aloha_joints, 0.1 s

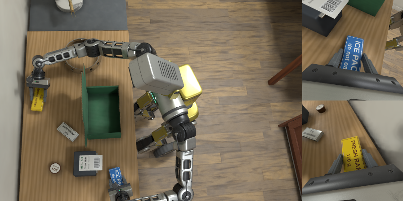R joints 64 38 -49 44 -75 70 -71, 638 -282 29, 37 66 -66, 87 -48 0, 58. L joints 33 60 -27 90 -73 93 -80, 413 286 29, -10 -67 -73, -99 14 0, 58. Torso joints 316. Base. Camera 476 385 1650, -24 -25 -94, -91 41 12
[0.568, 1.046, -0.467, 1.575, -1.266, 1.620, -1.393, 0.53, 1.112, 0.666, -0.862, 0.770, -1.316, 1.223, -1.235, 0.53, 0.316, 0.000, 0.000, 0.000]

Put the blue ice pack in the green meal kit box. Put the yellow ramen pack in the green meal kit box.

[0.578, 1.090, -0.436, 1.685, -1.226, 1.606, -1.274, 0.51, 1.113, 0.772, -0.860, 0.981, -1.321, 1.221, -1.071, 0.51, 0.316, 0.000, 0.000, 0.000]
